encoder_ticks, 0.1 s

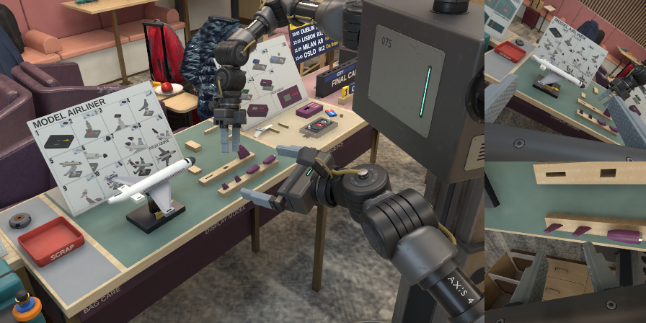R joints 86 83 -113 114 -47 6 -11, 384 -433 126, 15 40 -90, -75 -55 -37, 43. L joints 35 42 -42 143 -34 -32 -87, 440 54 346, 51 -84 -19, -78 -55 30, 110. Torso joints 878. Base. Camera 667 704 787, -23 -82 -52, -96 29 -3
3032,2989,763,3345,1519,2113,1923,43,2450,2529,1571,3670,1656,1680,1054,110,878,0,0,2048

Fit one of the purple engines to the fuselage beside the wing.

3064,2978,737,3365,1477,2084,1849,43,2450,2529,1571,3671,1655,1680,1054,110,878,0,0,2048
